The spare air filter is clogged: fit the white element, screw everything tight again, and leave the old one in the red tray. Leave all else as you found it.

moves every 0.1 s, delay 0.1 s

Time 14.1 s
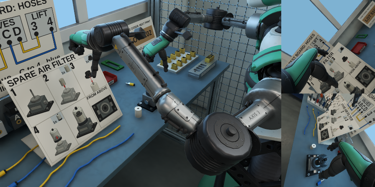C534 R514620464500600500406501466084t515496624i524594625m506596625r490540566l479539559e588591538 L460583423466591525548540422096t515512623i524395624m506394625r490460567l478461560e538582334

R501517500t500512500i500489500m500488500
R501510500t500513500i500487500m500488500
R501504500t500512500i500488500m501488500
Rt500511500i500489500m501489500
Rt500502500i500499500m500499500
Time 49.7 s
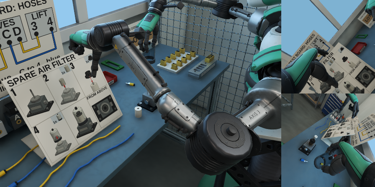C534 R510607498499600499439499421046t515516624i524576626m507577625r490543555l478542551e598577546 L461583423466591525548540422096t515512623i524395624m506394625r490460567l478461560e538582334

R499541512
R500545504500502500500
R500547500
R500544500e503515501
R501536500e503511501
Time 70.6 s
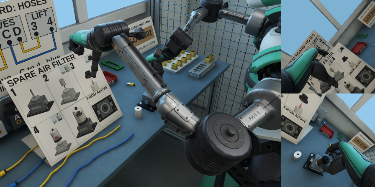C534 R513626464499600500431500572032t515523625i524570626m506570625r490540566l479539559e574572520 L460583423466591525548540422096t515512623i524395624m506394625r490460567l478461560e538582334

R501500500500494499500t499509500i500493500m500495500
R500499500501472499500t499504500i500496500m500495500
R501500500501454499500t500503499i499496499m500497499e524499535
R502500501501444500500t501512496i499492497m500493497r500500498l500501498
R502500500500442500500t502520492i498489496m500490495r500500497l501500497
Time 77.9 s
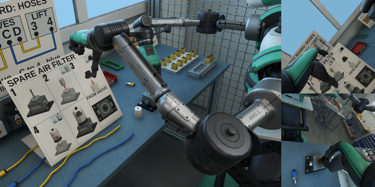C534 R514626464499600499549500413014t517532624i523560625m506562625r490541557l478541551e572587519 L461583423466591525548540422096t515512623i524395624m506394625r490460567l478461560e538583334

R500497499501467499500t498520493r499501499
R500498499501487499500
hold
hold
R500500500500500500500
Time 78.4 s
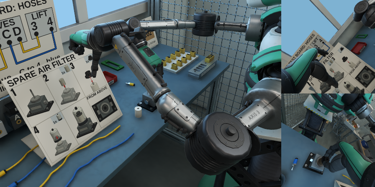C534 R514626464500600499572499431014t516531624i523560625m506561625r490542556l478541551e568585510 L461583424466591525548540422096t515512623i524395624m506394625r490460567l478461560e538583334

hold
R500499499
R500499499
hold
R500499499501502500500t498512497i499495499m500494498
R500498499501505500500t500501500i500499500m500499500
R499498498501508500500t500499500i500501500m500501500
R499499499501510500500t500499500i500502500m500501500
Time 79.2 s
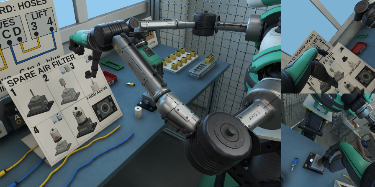C534 R514626464500600499570500428017t516530625i524560625m506562626r490542556l478541551e569585511 L461583423466591525548540422096t515512623i524395624m506394625r490460567l478461560e538583334

R500500499500520500500t500499499i500502499m500502499
R501501500500537501500t500498500i500502500m500503500e520505538
R501501501499552501500t499493500i500509500m500508500r500498502l500499502
R501500501498558501500t499486500i500517500m500513500r500498506l500499503
R502499500498558501500t499486500i500516500m500514500l501497504e535498543
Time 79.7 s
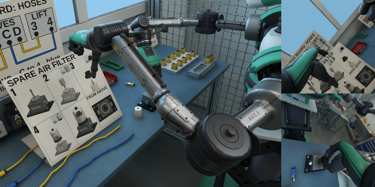C534 R513626464500600501519501402028t516525625i524567625m506568625r490541557l478541552e579588529 L460583423466591525548540422096t515512623i524395624m506394625r490460567l478461560e538583334

R502499500498557501500t500491500i500510500l501499505
R501499499498556501500r500500502
R501499499498553501500r500500502l500501503e520479518
R501499499499551501500l500500502
R501500500499551501500r500500502e502496501
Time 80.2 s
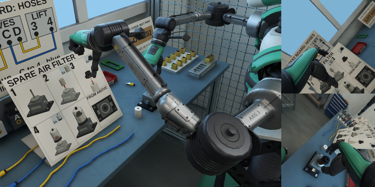C534 R514626464501600500430501428052t515513625i524580625m506580625r490540563l478540558e590580541 L461583423466591525548540422096t515512623i524395624m506394625r490460567l478461560e538583334

R500499499499553501500r500500502e492509494
R499499499499556501500l501500501
R499499500500557501500t500502500i500498500m500498500r500500502
R499499500500558501500i500499500m500499500r500500501
R499499500500558500500t500508499i500496500m500496499r500500499l500500499e468492462
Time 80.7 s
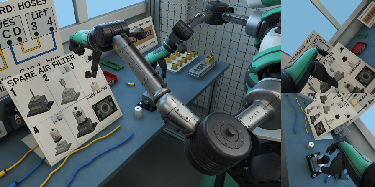C534 R514626464500600499401500514051t515514625i524580625m506579625r490540566l479539560e582581533 L460583423466591525548540422096t515512623i524395624m506394625r490460567l478461560e538583334

R499499500501546500500t500503500m500496500r501500500l500499500
R500499500501529500500t500508500i500491500m500491500l500499500
Rt499510500i500488500m500489500r500500501l500500501
R501500501501499500500t499511500i500488500m500488500
R500500501501479499500t500510500i500488500m500489500
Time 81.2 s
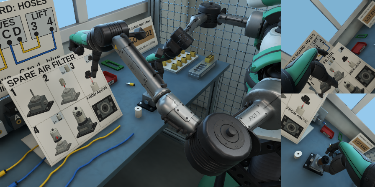C534 R513626464500600499424500565029t515524624i524569625m506569625r490540566l479539560e575580523 L460583423466591525548540422096t515512623i524395624m506394625r490460567l478461560e538583334

R501500500501460499500i500495500m500495500
R501500500501448499500t500499500e529503536
R502500500501445500500t500507497i499497498m500497498r500500499l501500499
R501500500500445500500t501516494i498492497m500493496r500500497l501500497
R501500499500445500500t502522492i498489496m500490495
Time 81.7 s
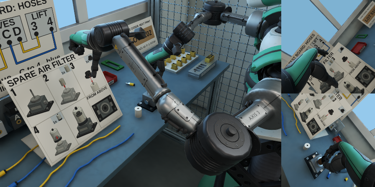C534 R513626464500600501400500496017t515530624i524563625m506562625r490540566l479539560e587582538 L460583424466591525548540422096t515512623i524395624m506394625r490460567l478461560e538583334

R501499499500445500500t501519493r500500497l501500497
R501499499500447500500i498489497r500500497l501500497
R501499500500447499500t502519494
R500499499501446499500r500500497l500500498
R500499499501445500500r500500497l500500498
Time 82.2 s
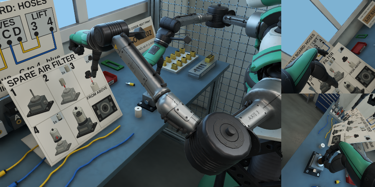C534 R513626464501600500436501423015t515532623i523562625m506562624r490540561l479539555e589587540 L460583424466591525548540422096t515512623i524395624m506394625r490460567l478461560e538583334

R500499499500445500500e473506472
R501499500500445499500t502520493m499491497r500501498l500501498
R500498500501445499500
R500498499502445500500
R500498499502446500500t501520493r500501499l500501499e471486448
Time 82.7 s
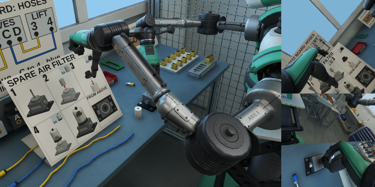C534 R513626464500600499535499406015t516531624i523561625m506560625r490540558l479540552e573589520 L460583423466591525548540422096t515512623i524395624m506394625r490460567l478461560e538583334

R501498499502460499500
hold
R501498500501495500500t499520493i499490496m500494497r499501499l500501499
hold
hold
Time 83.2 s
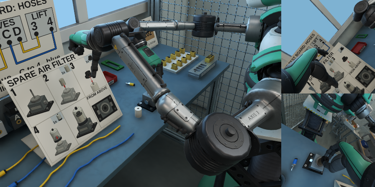C534 R513626464501600499572499431015t516531624i524561625m505560625r490542557l478541551e568587509 L460583424466591525548540422096t515512623i524395624m506394625r490460567l478461560e538583334

R501498499501503501500t499514496i499494498m500495498
R501498499501506501500t500503500i499499500m500499500
R501499499501510500500t501499500i500501500m500501500
R500500500500514500500t501499500i500502500
R500500500500528500500t501499500i500502500m500502500e515505528
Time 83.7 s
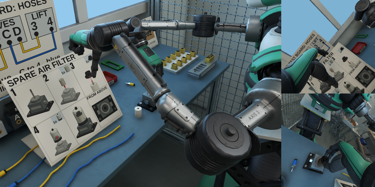C534 R514626464500600500565500424018t516528625i524562625m505561625r490542556l478542551e569587513 L460583423466591525548540422096t515512623i524395624m506394625r490460567l478461560e538583334

R500501501500543501500t501499499i500503500m500503500
R501501501499551501500t500494499i500507500m500508500r500500502l500499502
R502500501498553501500t500488499i500512500m500513500r501497503e532505544
R502500501498553501500t499486500i500515500m501516500r500499506l501498506
R501499500499553501500t499491500r500499504l501499503
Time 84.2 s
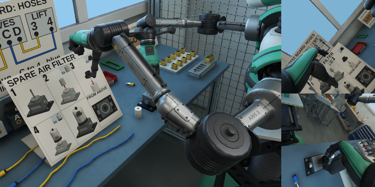C534 R513626464500600501495501400037t516520624i524572625m505572625r490540559l478541553e582590533 L461583424466591525548540422096t515512623i524395624m506394625r490460567l478461560e538583334

R500500500499553501500r500499503e525487525
R501499500498553501500r500500502l500500502
R501499500498553502500r500500502
R501499499499552501500t500500501m500500501r500500502
R500499499499552501500r500500502l500500502
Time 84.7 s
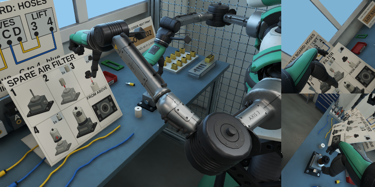C534 R514626464500600500417500444052t515513624i524580625m506580625r490540564l478540557e590583541 L461583423466591525548540422096t515512623i524395624m506394625r490460567l478461560e538583334

R499499499500553501500t500503500i500497500m500498500r500501502l501499502e484486486
R499500500500553501500t500502500i500499500m500499500
R499499500500551501500t500507499i500497500m500497499r500501500l501500500e473487471
R499499501500539500500t500502500m500498500r500500501l500500501
R500498501501524500500t500506500i500493500m500493500l500500501
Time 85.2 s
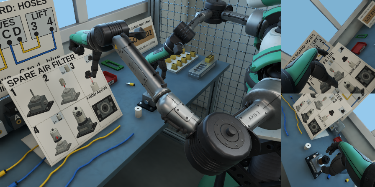C534 R513626464499600499404500529046t515517624i524578625m506578625r490541566l479539559e581577531 L460583423466591525548540422096t515512623i524395624m506394625r490460567l478461560e538582334

R500500501501509499500t500510500i500489500m500489500l500500501
R500500500501495500500t500511500i500488500m500488500
R501500500501474499500t500510500i500489500m500488500r500500499l500500499
R501500500501456499500t500507500i500496500m500496500
R501500501501446499500t500507498i499496499m500496498r500500498l500500498e527508528
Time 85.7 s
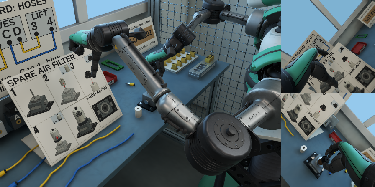C534 R513626464501600500402501520020t515529624i524564625m506564625r490540566l479539560e584579534 L460583423466591525548540422096t515512623i524395624m506394625r490460567l478461560e538582334

R501500501500443500500t501514496i499494498m500494497r500500497l500500497
R501500501500444500500t501519493i498490497m499490496r500500497l501500497
R500499500500447500500t501517494r500500497
R499499500500448500500t501518494i498489497m500488496r500500497l501501498
R499499500500448500500r500500497l501500498
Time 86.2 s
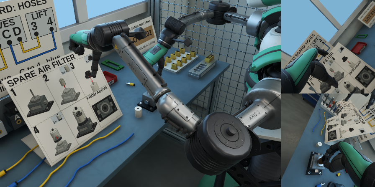C534 R514626464501600501426501432015t516532623i523562625m505563624r490540562l479539556e589584540 L460583423466591525548540422096t515512623i524395624m506394625r490460567l478461560e538583334

R500500500500447500500t500519493m500490496r500500497l500500498
R500500499500445499500r500500497l500500498
R500499499501444499500e468503465
R500499499501443499500i499491497r500501498l500501498
R500498499501443500500
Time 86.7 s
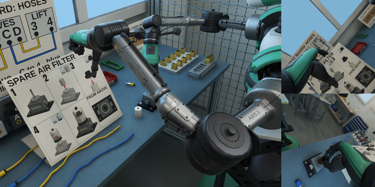C534 R514626464500600500512500401015t517532624i523561625m505562625r490540559l479540553e577589526 L460583424466591525548540422096t515512623i524395624m506394625r490460567l478461560e538583334

R500498499501443499500
R500497499502457499500t499520493r499501499l500501499
R500498499502478500500
R501499499
Rt498520493m501492497r500501499l500501499e500496500
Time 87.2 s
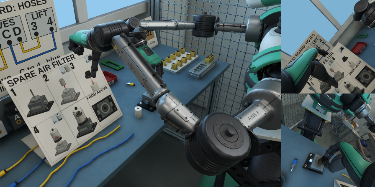C534 R513625464500600499572499431014t516532624i524561625m505561624r490541557l478541552e568586510 L460583423466591525548540422096t515512623i524395624m506394625r490460567l478461560e538583334

R500499500501500500500
R500499499
Rt500516495i499493498m500492497r500501499
Rt500514496i499494498m499492497
R500498500t501516495m499491496
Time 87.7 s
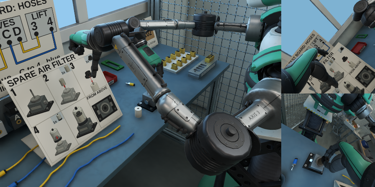C534 R513625464500600500572499431015t514532624i524561625m507563625r490542556l478542551e568585509 L460583423466591525548540422096t515512623i524395624m506394625r490460567l478461560e538583334

R500496500t501519493i498493497
R500495499t501520493i498492497m500490495
R501495499t500513496i498495498m500493497
hold
R500498501t501512496
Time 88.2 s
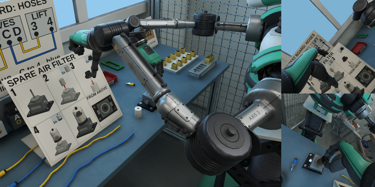C534 R514623463500600500572500431015t514532624i524561625m506563625r490543556l478542551e568585509 L460583423466591525548540422096t515512623i524395624m506394625r490460567l478461560e538583334

hold
hold
R500499500500501500500
R501495500500507500500
R501491500500514500500
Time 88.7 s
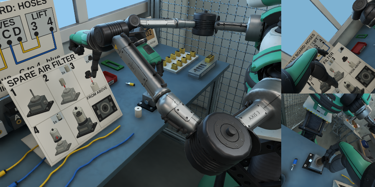C534 R513623464500600500572500430015t514532624i523561625m506563625r490543556l478542551e568585510 L460583423466591525548540422096t515512623i524395624m506394625r490460567l478461560e538583334

R500486501500522501500
R498483504499528501500e513496527 L502500501t500498501i500501501m500502500
R490478516496531502500t501514496i499494498m500492497e516494530 L508505506500500497500t500496501i500504501r500500499
R481475529494531504500t501516495i499493498m500491496e518494529 L515510512500499494500t500498501i500505501
R474474540492531506500t501518494i499491498m500490496e517495527 L524517519500499490500t500496501i500502500
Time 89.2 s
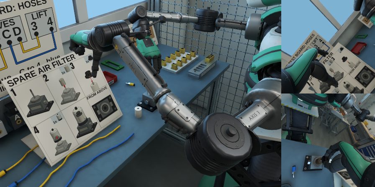C534 R511615467499600498535499406015t514532624i523561625m506563625r490543556l478542551e574583523 L462584425469591526549539422096t515509624i524399626m506395625r490460566l478461560e538583334

R472475544492530507500t501516495i499493498m500491496e518494525 L531521524501498487500t500486503i500501501m500506501r500500498l501500499
R471476545492530507500t502518494i498492497m500490496 L535525527501498485500t500498500i500495498m500502500r500500501l501500500
R471475544493530507500t502519494i498491497 L536525528501498485500t500498500i500501499m500507500r500500501
R471475544493530507500t502519493 L536526528501499485500i500503499m500504500r500500501
R471475544493530507500 L536526529501499485500t500497500i500506500m500506500
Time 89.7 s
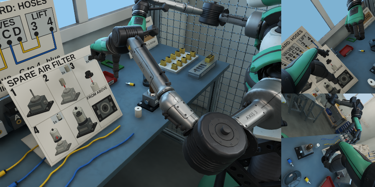C534 R495602489485598490484487402015t515532624i524561625m506563625r490543556l478542551e582580533 L479596437489596526559527424088t515505625i523402626m506401626r490460566l479461560e536584336

R471476544493530507500 L536526528501498485500t500493500i500508500m500509500
R470476543493530507500e511491509 L537526528501498485500t500493499i500505500m500506500
R470475543493530508500 L536526528501498485500t500492499i500509500m500510500
R471475543493530508500 L536526528501498485500t500492500i500505500e491505514
R472476542493529507500 L534524527501499486500t500492500
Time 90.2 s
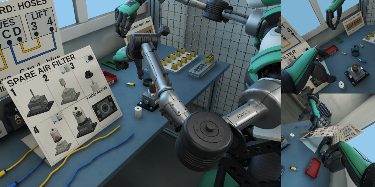C534 R479590511469594489439472426014t515533623i524561625m506563625r490543556l478542551e586576537 L498610452514595528567512427066t515494625i523413626m506412626r490460566l479461560e532588342

R473478538494527507500 L532522524501499487500t500497500i500503500m501505500
R478483529496522505500 L525518519500499490500t500498500i500503500m501505500
R484488520497515504500 L517513513500499493500t500498500i500503500
R492493510499508502500 L508506506t500497500i500504500
Rt501514495i498492497
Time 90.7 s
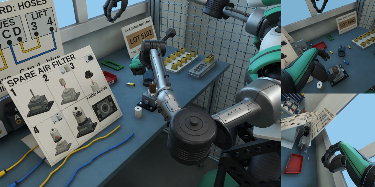C534 R468581526458591494419460456014t515533623i524561625m506563625r490543556l478542551e585573535 L511619462530591529569500428055t515488625i523418626m507420626r490460566l479461560e529591347

Rt500511497i499494498m500492497 L501499500t500494499i500503499m499504499r500500499l500500499
Lt500499500m500501500r500500499l499500500
L500500500500500499500i501500500r501500500l500500501
Rt501513496m500493497 Lm500498500r500500501l500500501
hold
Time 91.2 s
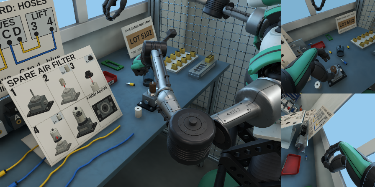C534 R467581527458591495419460457015t515531624i524561625m506562625r490543556l478542551e585573535 L512619462531591529570500428049t515486625i524421625m507421626r490460566l478461560e529591347

hold
L503508502
L505516504
L505524504
L502525502t500497500i500503500m500503500
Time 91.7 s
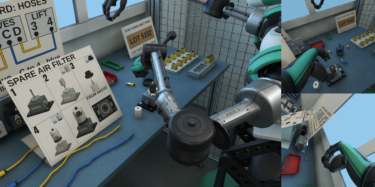C534 R467581527458591496419460457015t515532624i524561625m506562625r490543556l478542551e585573535 L513623463531591529569500428050t515486625i524421626m506420625r490460566l478461560e529593348

L501525500t500491500i500509500m500508500
L500520499t500488500i500512500m500512500
L500512500t500488500i500513500m500512500
L500505500t500495500i500503500m500505500
L500500500t500495498i499503499m500502499r500500499l501500499
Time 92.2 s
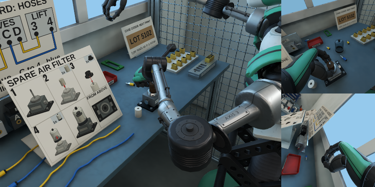C534 R467581527458591496419461457015t515532624i524561625m506562625r490543556l478542551e585573535 L513633463531590529569500428025t515474625i524434626m506433625r490460566l478461560e529596347

Lt500490497i499506498m500504498r500500497l501500497
Lt501487496i499509498m500506498
L500499500r500500497l501500497
Lr500500497l501500497
Lr500500497
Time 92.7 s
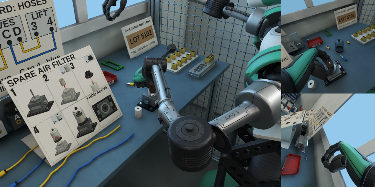C534 R467581527458591496419460457015t515532624i524561625m506562625r490543556l478542551e585573535 L513633463531591529569500428019t515470623i524435625m506437624r490460563l479461557e529596347

Lr500500497l500500498
L500494500r500500497l500500498
L500484500e498492500
L501476500r500499497l500499498e498490500
L500472500e497489502
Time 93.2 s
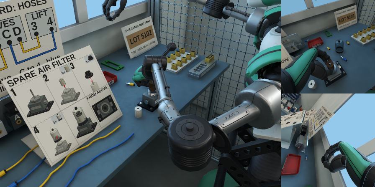C534 R467581527458591496419461457015t515532624i524561625m506562625r490543556l478542551e585573535 L513629463531591529569500428019t515470623i524435625m506437624r490460559l479461553e529594347

L500471500
L499471501t502490498r499499499l500499499
L494475505500497500500
L484483511500493500500
L473494519500487500500r500498499l500499499
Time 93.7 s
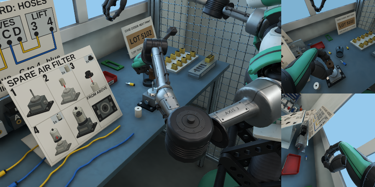C534 R467581527458591496419461457015t515532624i524561625m506562625r490543556l478542551e585573535 L511616465530591530571500430019t515470624i524435625m506437624r490459557l478459552e527590351

L463503526500483500500
L458509530500480500500
L455511531500479501500e489500537
L455511531500479501500e491499540
L455511531501479501500e493500542
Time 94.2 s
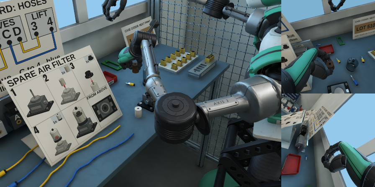C534 R467581527458591496419461457015t515532624i524561625m506562625r490543556l478542551e585573535 L491618478520591537589499455019t515470624i524435625m506437624r490457556l478458551e521590368

L456511532501479501500e495501546
Rt502513496i498494498 L456511532500478501500e497499551
L457513531500479501500
L459517529500481501500
L463523526500486501500
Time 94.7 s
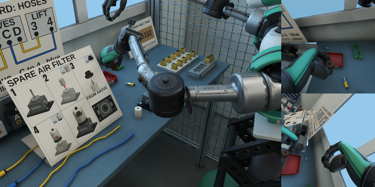C534 R467581527458591496419461457015t516532624i524561625m506562625r490543556l478542551e585573535 L470623492507591542599499485019t515470624i524435625m506437624r490457556l478458551e519590388

L469529522
L476530516
L483525511
L490516506
L496507503
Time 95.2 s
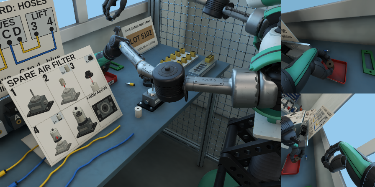C534 R467581527458591496419461457015t516532624i523561625m506562625r490543556l478542551e585573535 L455637503502591542600499497019t515470624i524435625m506437624r490457556l478458551e524594409

hold
hold
L500500499
L500502499
L500508500
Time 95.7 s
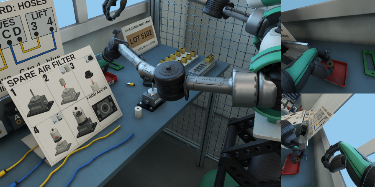C534 R467581527458591496419461457015t516532624i523561625m506562625r490543556l478542551e585573535 L454638503501591542600500498019t515470624i524435625m506437624r490457556l478458551e524594410

Rt500513496 L500515500
L500517500
L500515500499499500500
L501509500
L501503500500500500500t503490497i498508498m500503499
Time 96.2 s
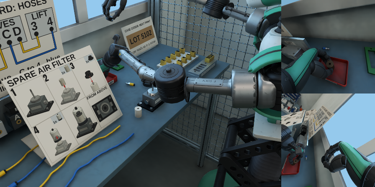C534 R467581527458591496419461457015t515532624i523561625m506562625r490543556l478542551e585573535 L454645503501591541600500498019t515470624i524435625m506437624r490457556l478458551e526597411

hold
hold
hold
L500501500
L500503500
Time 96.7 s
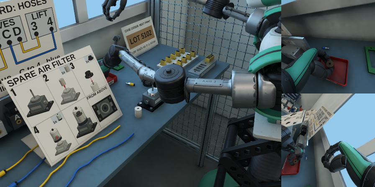C534 R467581527458591496419461457015t515532624i523561625m506562625r490543556l478542551e585573535 L454645503501591542600500498019t517470624i523435626m506437624r490457556l478458551e525598411

L500505500
L500505500
L501506500t500490498
L501506500
L500506500
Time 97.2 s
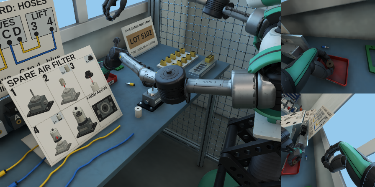C534 R467581527458591496419460457015t515532624i523561625m506562625r490543556l478542551e585573535 L454648503501591542600500498019t516471624i523435625m506437624r490457556l478458551e526599411

L500499500
Rt499512496
hold
hold
hold
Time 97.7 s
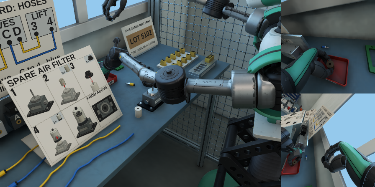C534 R467581527458591495419461457015t514531624i523561625m506562625r490543556l478542551e585573535 L454647504501591542600500498019t516471624i523435625m506437624r490457556l478458551e526599411

hold
Lt500494499i500505499m500501500
L500499500t500499500i500501500
Lt500501500i500499500m500499500
L500498500t500501500i499498500m500498500
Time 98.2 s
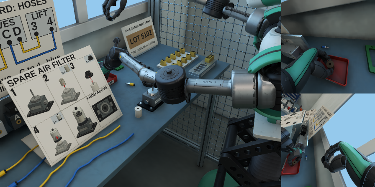C534 R467581527458591496419460457015t514531624i523561625m506562625r490543556l478542551e585573535 L454647503501591542600500498021t516471625i524434626m506437624r490457556l478458551e526599411

Lt500502500i500498500m500497500
L501495500t500502500i500497500m500497500
L501486500t500507500i500493500m500492501r500501502l500501502
L501474498t500509500i500492500m500490501r500501504l500501503
L507465492500501500500t500508500r500503505l501502506
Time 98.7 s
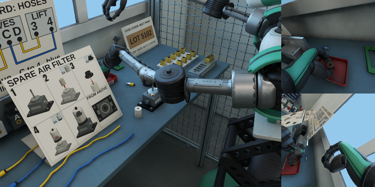C534 R467581527458591495419461457015t514531624i523561625m506562625r490543556l478542551e585573535 L454644504501591542600500498032t515476625i523428626m506431625r490458557l478459552e526598411

L516464485r500501506l500501504
L526474473500503500500m500498500l500500503e485495453
L535485465500504499500r500499503l500500502e488499443
L541494459500504499500r500500502e492503440
L542495459500504499500r500500502e497503444
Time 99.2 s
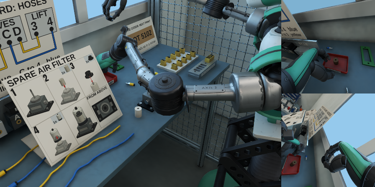C534 R467581527458591495419460457015t514531624i523561625m506562625r490543556l478542551e585573535 L468631490502591542600500494044t515483625i524424626m506424625r490459564l478460558e520595387

L542496459500504499500l501500501e501502447
L542495459499505499500r500500501e505500450
L542495459499505499500e508499452
Rt501513496i499494498 L542494460500505499500l500501501e511497453
L542496459500504499500e514496454
